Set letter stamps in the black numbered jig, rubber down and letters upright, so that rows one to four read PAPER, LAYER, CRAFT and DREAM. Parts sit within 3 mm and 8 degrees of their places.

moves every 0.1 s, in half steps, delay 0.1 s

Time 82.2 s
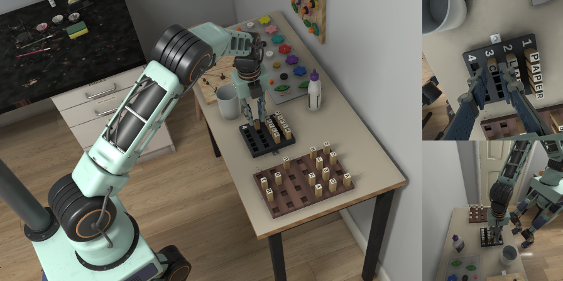C550 R491760484501600500595499530022e463640418

R507488405
R509494382499500502500
R512498367
R511500364
R510500366e501464418
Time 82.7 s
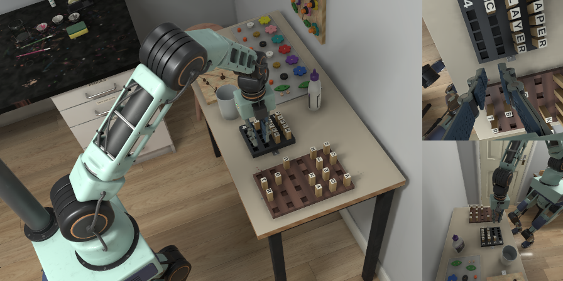C550 R493757458500600500595499530022e463627402

R509500370499500502500e500470420
R510504383e495478433
R508508408
R504518437
R502528465
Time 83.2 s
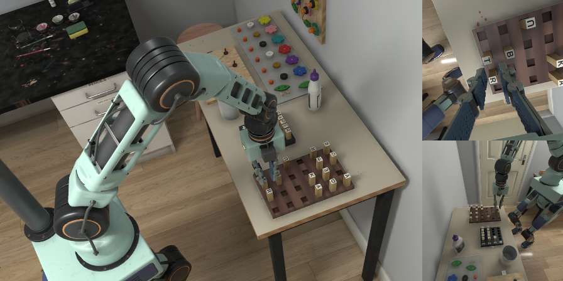C550 R496758425500600500595500530022e462620383

R500534486
R499534497
R500526500
R502518501
hold
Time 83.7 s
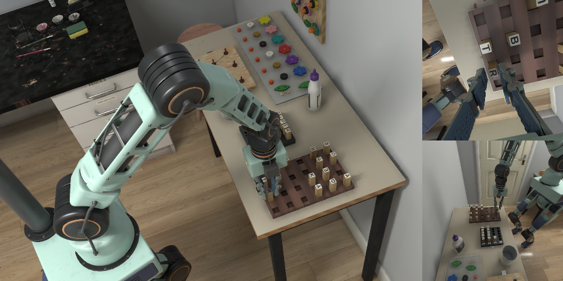C550 R496766421500600500595500530022e466624383

R500504500
hold
hold
R500498500500500500485
hold
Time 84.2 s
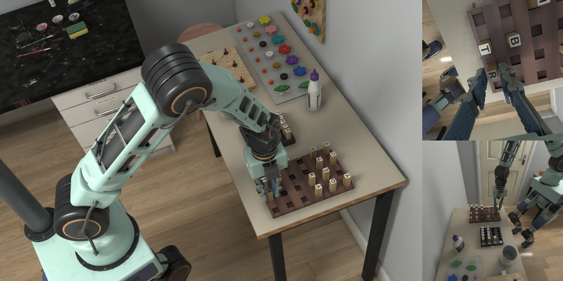C550 R496768421500600500595500530022e467624384

R500500500
hold
hold
hold
R500498500
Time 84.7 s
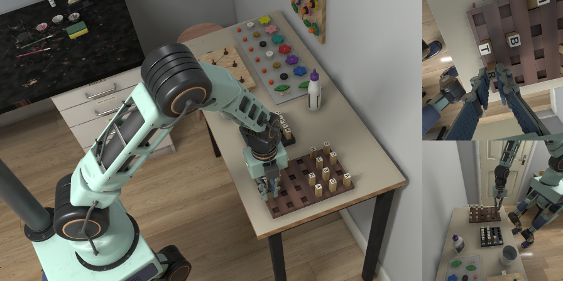C550 R496767421500600500595500530013e466624384

R500484500
R500468500
R501450503
R500438514
R499442540
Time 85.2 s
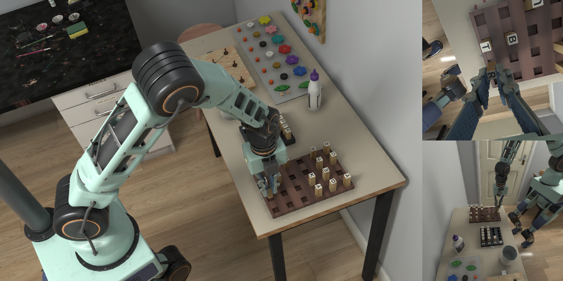C550 R496761421500600500595500530013e463621382

R497460571
R494480603
R493494626
R492502635
R492506638
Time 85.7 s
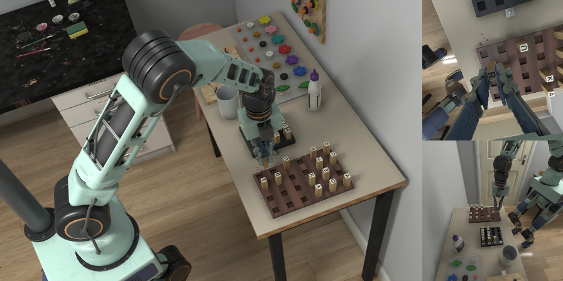C550 R495751439500600499595501530013e461621391

R492516635
R491528625
R494538600
R497540568
R499534533
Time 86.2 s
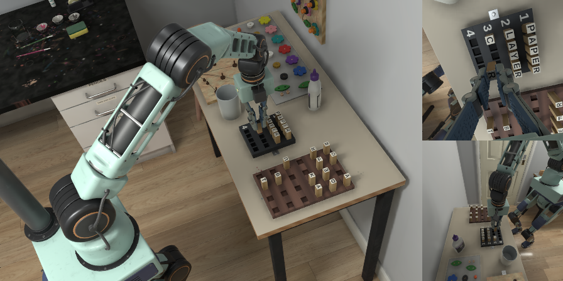C550 R493757476499600499595501530013e464636413

R499526512
hold
R501504498
hold
hold
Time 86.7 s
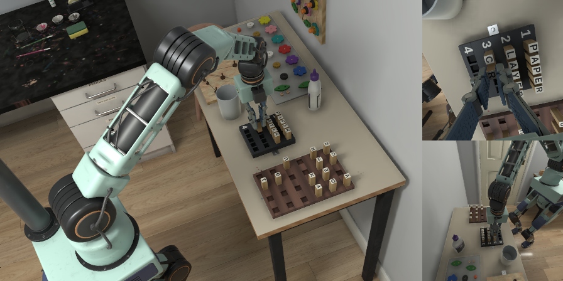C550 R493762481500600500595500530013e465641417

hold
R499504502
R499510502
R500512500
R500510500
R498510499
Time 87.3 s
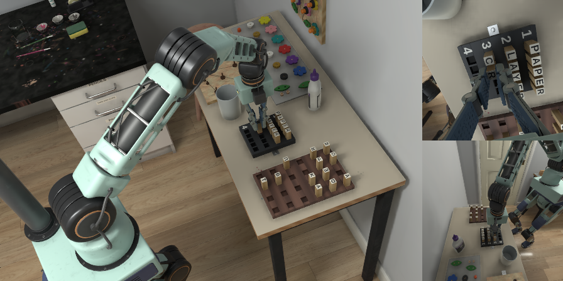C550 R493764481499600500595500530013e465642417

R500512500
R500512500
R500512500
R500508500
hold
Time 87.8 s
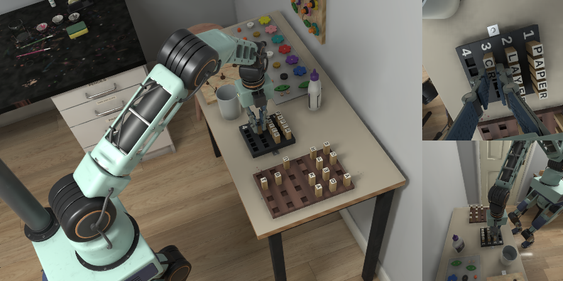C550 R493767481499600500595500530013e466643418

hold
R500504500500500500510
R500504500500500500509
hold
hold
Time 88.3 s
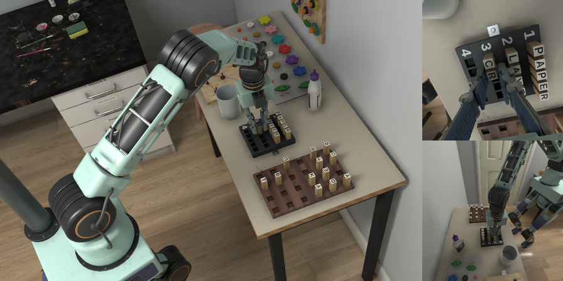C550 R493768481499600500595501530022e466644418

hold
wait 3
R500488500
R501474498
R502462497
R506458487
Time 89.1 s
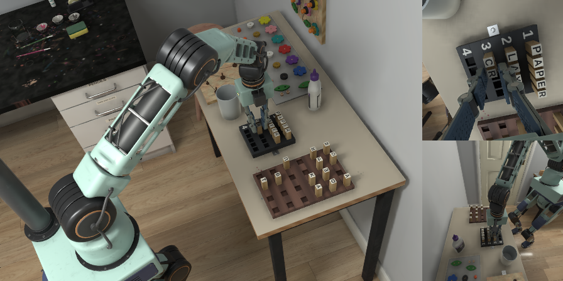C550 R493765481500600500595500530022e465642417

R523464463
R541478434500500500500
R556490408e526478435
R568496391
R574500383
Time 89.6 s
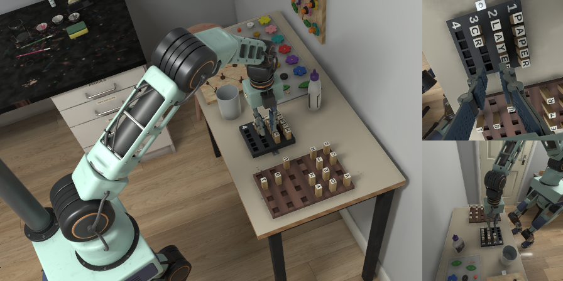C550 R501757468500600500595500530022e467635407

R572500385
R571500384
R572502382
R567504393
R558510406
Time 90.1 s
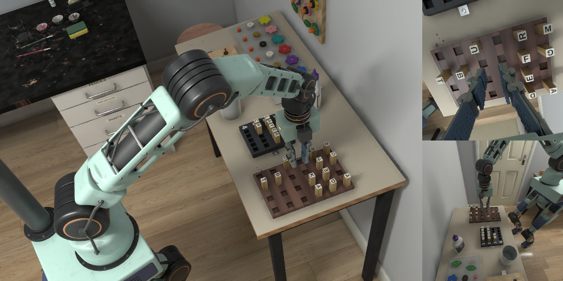C550 R520757436500600500595500530022e474633387

R539520437
R520528468
R508532488
R502532497
R499526502
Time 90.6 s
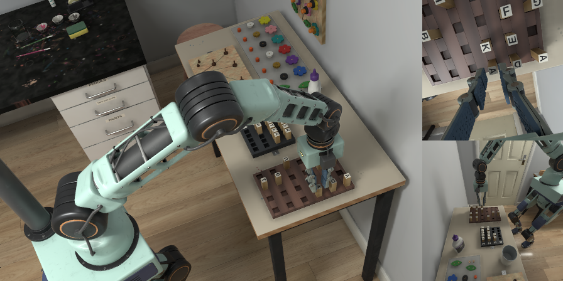C550 R530763421500600500595500530022e478637379

R499518502
R500510500
hold
hold
hold
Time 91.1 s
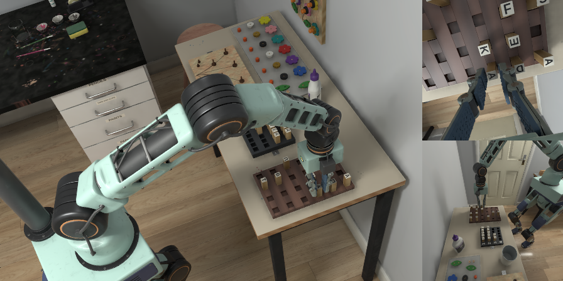C550 R530767421500600500595500530022e479639380

R500498500500500500485
hold
R500500500
hold
hold
hold
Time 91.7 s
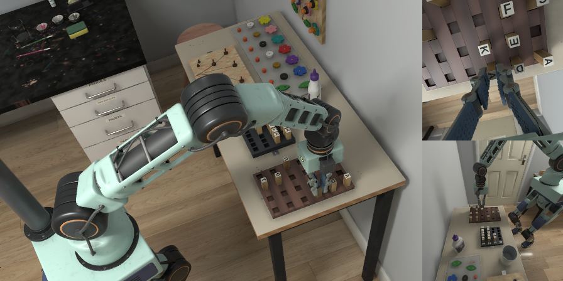C550 R530767421500600500595500530013e479639380

R500492500
R500478500
R499458502
R498442503
R490440515
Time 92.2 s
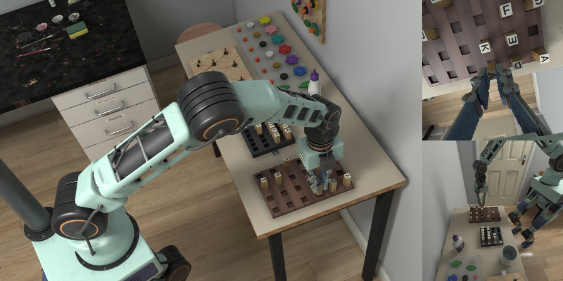C550 R530762421500600500595500530013e477636379

R480450532
R466468557
R450488582
R435498601
R428500611e483502559
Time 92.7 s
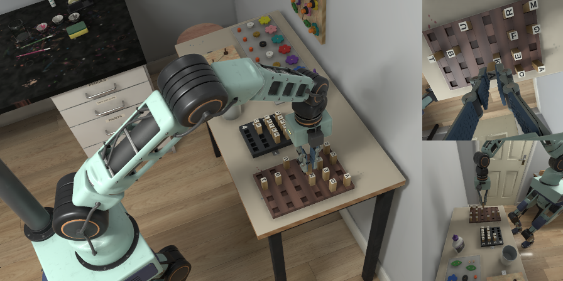C550 R522752433500600500595500530013e472630384

R426500614
R426502614
R429510609
R438522600
R451532578
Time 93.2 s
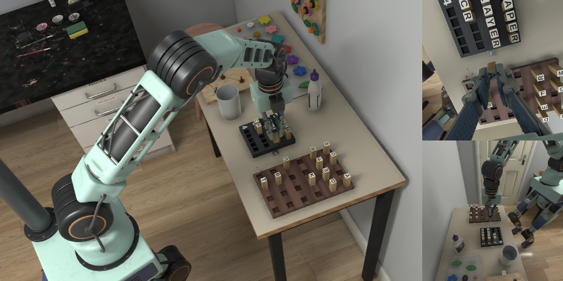C550 R502752463500600499595500530013e466632403

R466538552
R482538529
R492530512
R498518503
R500508500
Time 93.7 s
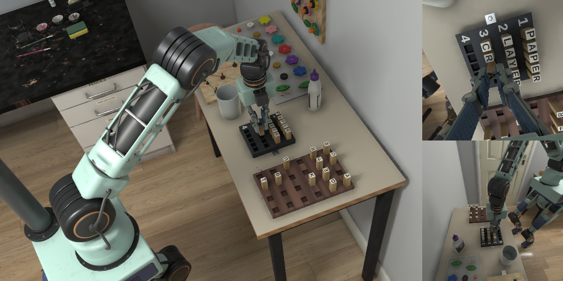C550 R494761476500600500595500530013e466639413

hold
hold
hold
R500502500
R500506500
R502510501
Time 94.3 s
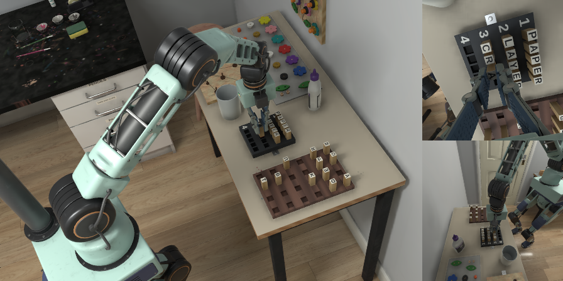C550 R494763476500600500595500530013e466639414

R502512501
R500512500
R498512499
R500510500
R500510500
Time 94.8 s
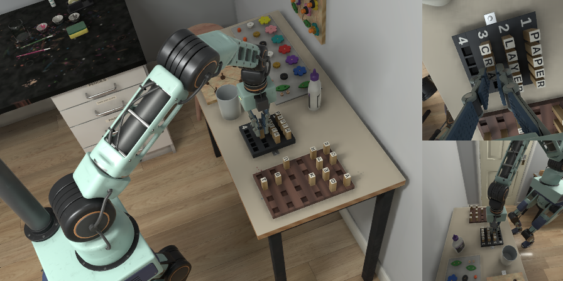C550 R494766476500600500595500530013e467641415

R500508500
hold
R500502500
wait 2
R500502500500500500510
R500502500500500500509
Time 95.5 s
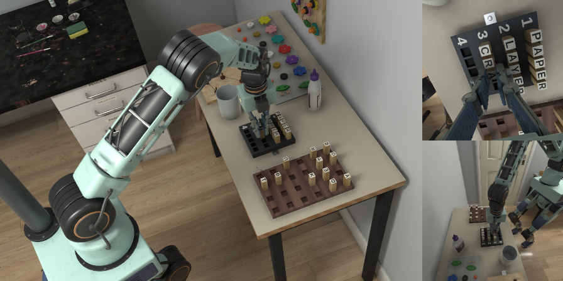C550 R494767477500600500595500530013e467642415

hold
hold
hold
hold
R500488500
R500474500
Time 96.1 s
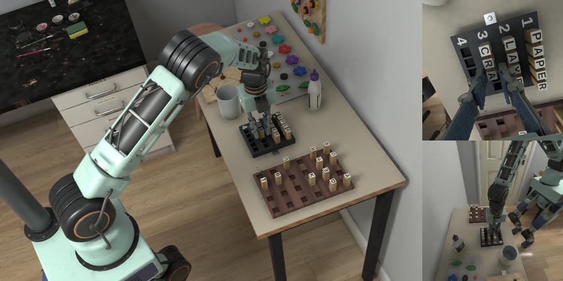C550 R494767477500600500595500530022e467642415

R500462500
R505458496500506500500
R521466483498526499500
R543478466500548500500
R569490446500576500500
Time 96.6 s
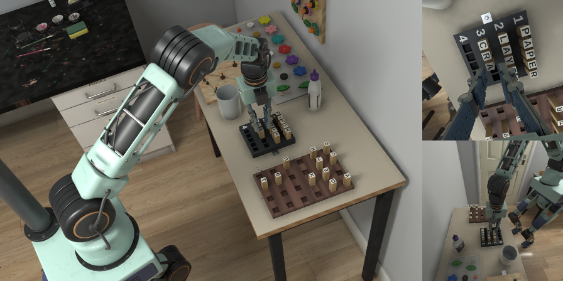C550 R496758475500600500597500523022e465636412

R588498429500598500500
R597500423498610499500
R598500422498612499500e523510477
R594500424498606499500e525514478
R589502428500598500500e522518486
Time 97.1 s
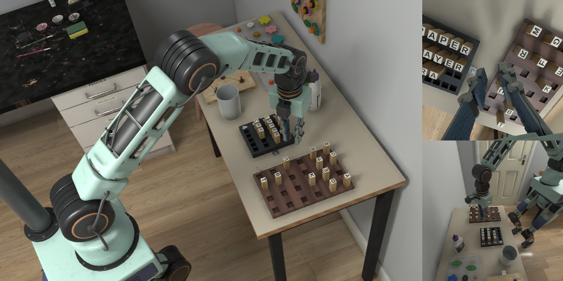C550 R518757457500600500579500439022e469636406

R565504448501576498500e516516491
R540510467498548499500
R520518485498522499500
R507528497
R500532500499500497500
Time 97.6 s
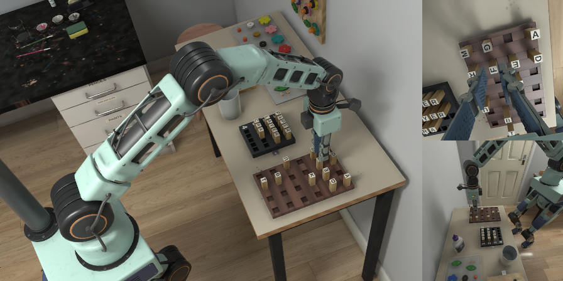C550 R534759444499600500531500405022e473641404

R500532500
R498528499
R500518500
R499508502
hold
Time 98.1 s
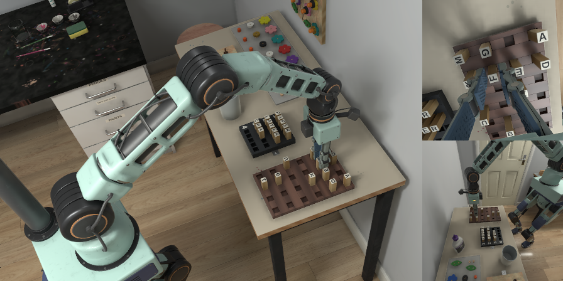C550 R534767444500600500530500405022e475645406

hold
hold
R500500500500500500485
hold
hold
hold
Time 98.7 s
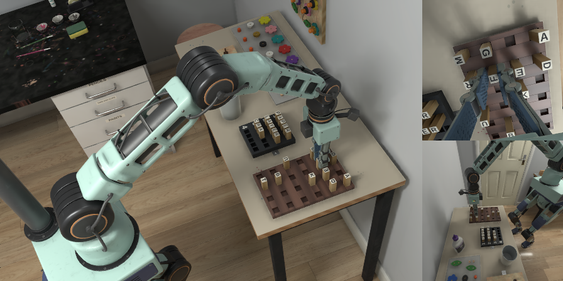C550 R534767444501600500531500405014e475645406

hold
hold
R500492500
R500476500
R496456502500506500500
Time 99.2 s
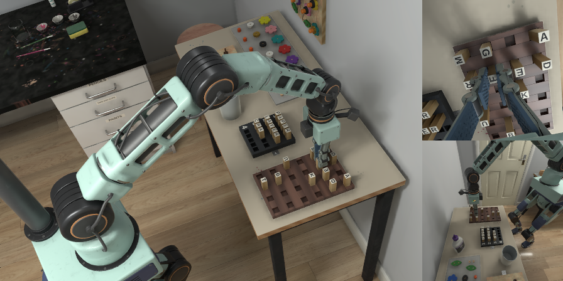C550 R534767444501600500531500405013e475645406

R490440508500514500500
R472440519499532502500
R452452535499556502500
R433470548500578500500
R417486560498596499500
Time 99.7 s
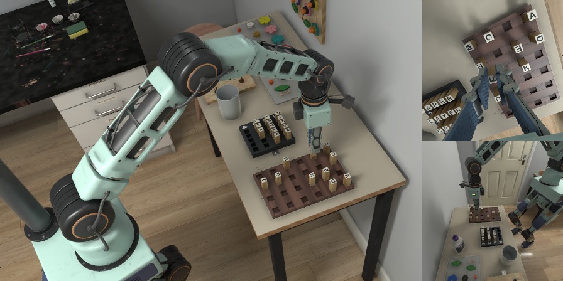C550 R528753449500600500506500400013e467635408

R410496564498606499500
R407500567498610499500
R415508560500604500500
R424520554500592500500
R444532539500568500500
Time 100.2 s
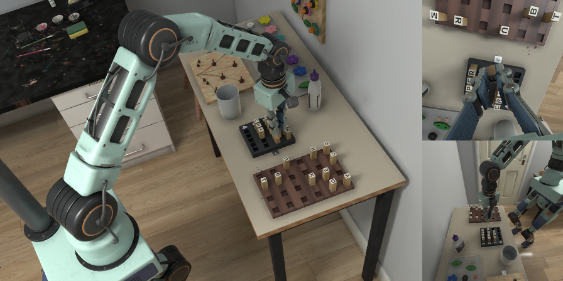C550 R504752466500600500423500436013e449630422

R467540523500542500500
R483540510502522501500
R492530504
R497518501501502498500
hold
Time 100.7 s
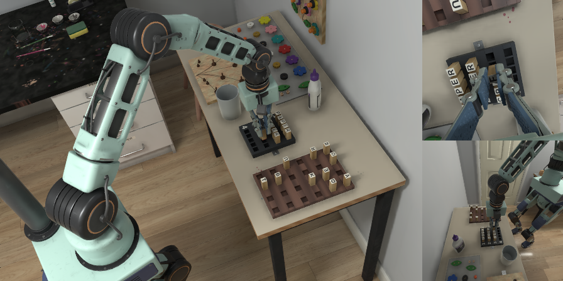C550 R495761472499600500405499469013e444634430

hold
hold
hold
hold
R502504501
R502508501
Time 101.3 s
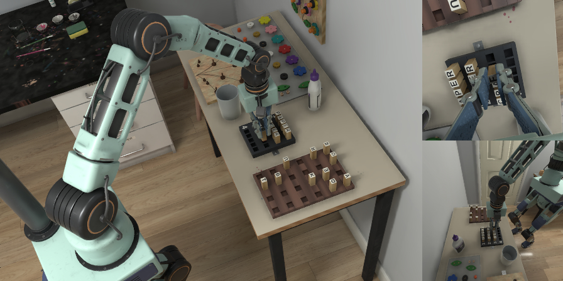C550 R495762472500600500405500469013e444634430

R500510500
R500510500
R500510500
R500510500
R500510500
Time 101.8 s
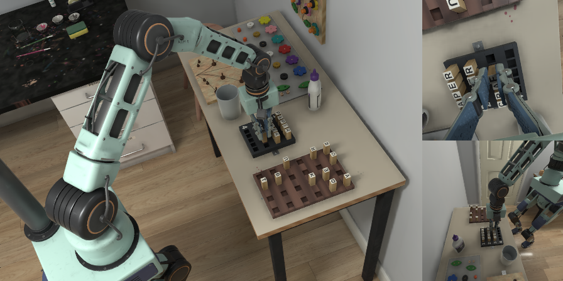C550 R495765472500600500405500469013e445636431

R500510500
R500508500
R500508500
hold
hold
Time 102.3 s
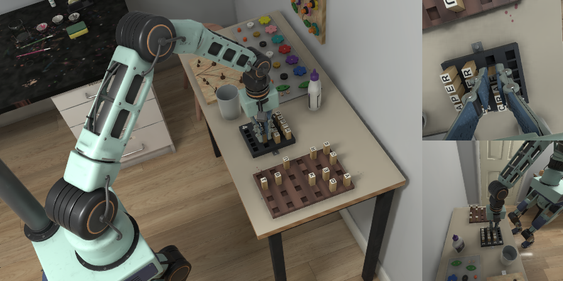C550 R495767472500600500405500469013e446637432

hold
R501500498500500500510
R501500498500500500509
R500500500
hold
hold
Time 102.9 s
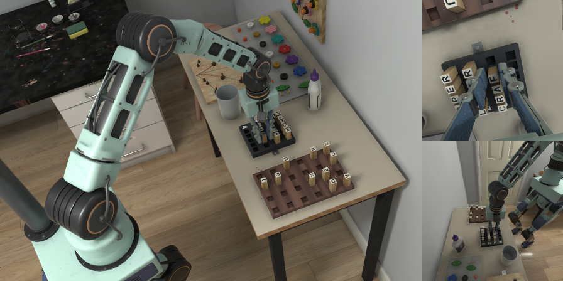C550 R495767472500600500405500469022e446637432

hold
R500488500
R500476500
R499464497
R498460492
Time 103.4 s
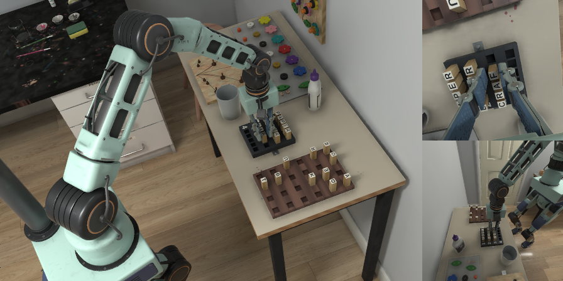C550 R495764472500600500405501469022e445636431

R498466474
R497478452499500502500e503468468
R497490423
R496496397
R493498381
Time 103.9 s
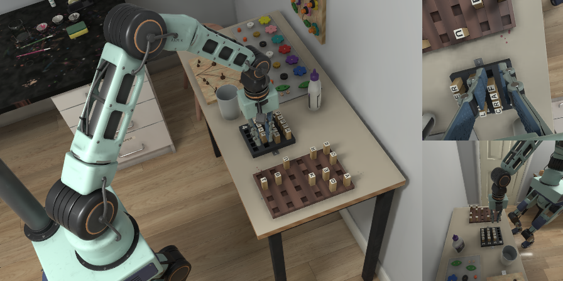C550 R495758459500600500405500469022e444627424

R494498379
R496504397
R495510423
R497518454
R499528477
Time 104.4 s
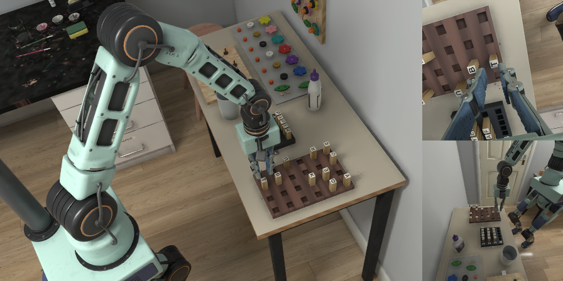C550 R493759432500600501405500469022e446619410

R500534493
R498534499
R499526502
R500518500
R500510500
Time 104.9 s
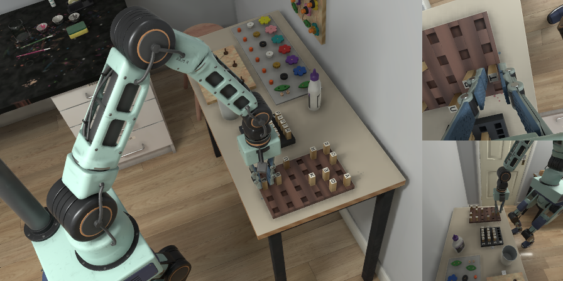C550 R493767431500600500405500469022e450623412

hold
hold
hold
R500498500500500500485
hold
hold
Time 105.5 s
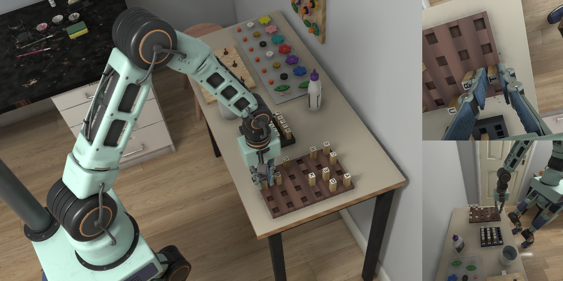C550 R493768431500600500405500469021e451623412

hold
hold
hold
R502492501
R502478501
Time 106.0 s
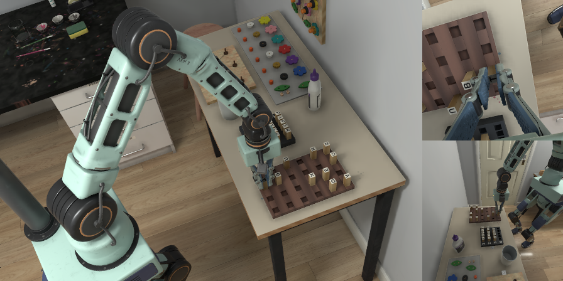C550 R493767431500600500405500469013e451623412

R502458508
R501442523
R505440552
R509454586
R513480611
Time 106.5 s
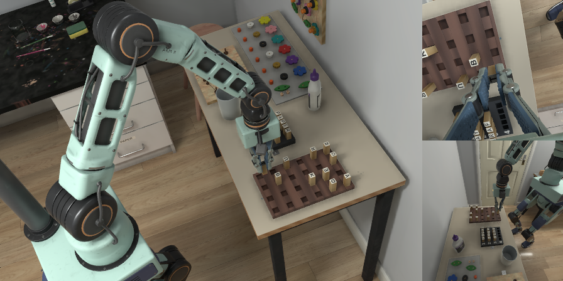C550 R494755438500600500405500469013e444618411

R514508624
R511530610
R506542582
R505540549
R502532521
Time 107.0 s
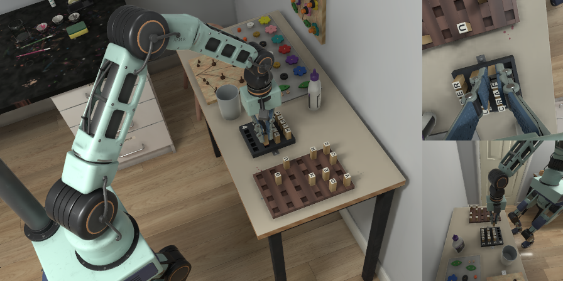C550 R496759466499600499405499469013e444630426

R501518506
hold
R500502500
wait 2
R501502498
R501506498
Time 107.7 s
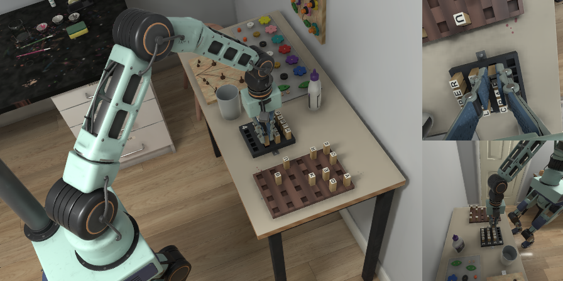C550 R497763467500600500405500469013e446633429

R500510500
R500512500
R500512500
R500512500
R500512500
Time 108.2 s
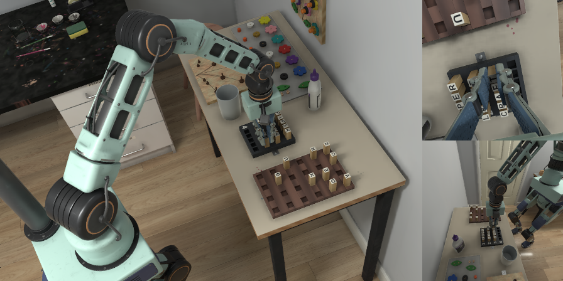C550 R497766467500600500405500469013e447635429

R500512500
R500508500
hold
hold
R500502500500500500510
R500502500500500500509
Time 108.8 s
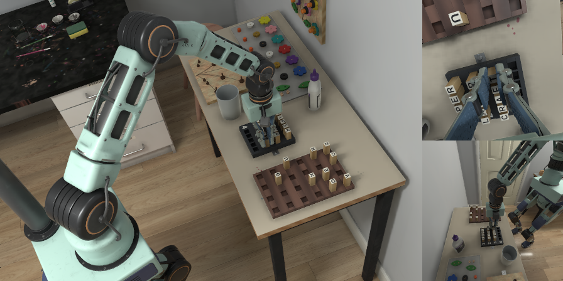C550 R497767467500600500405500469013e447636430

hold
hold
hold
hold
R500488500
R501476498
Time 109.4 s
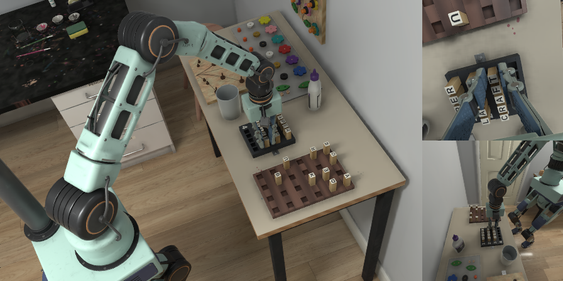C550 R497767467500600500405500469022e447636430

R503462495500496500500
R510458490500488500500
R529464472500470500500
R547478453500450500500e540486452
R568492430501426503500e559494439
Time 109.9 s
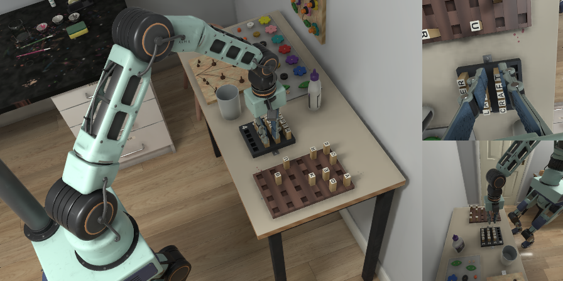C550 R501758463500600500411500454022e447631425

R584498414501408503500e569504431
R594500407502400501500
R595500405502396501500
R591500407500398500500
R584502414500406500500
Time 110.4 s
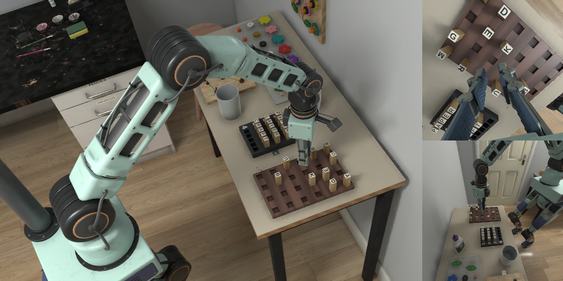C550 R525757439500600500479500402022e465632406

R567506432500426500500
R549512451500446500500
R527520475500470500500
R510526490500488500500
R501532498
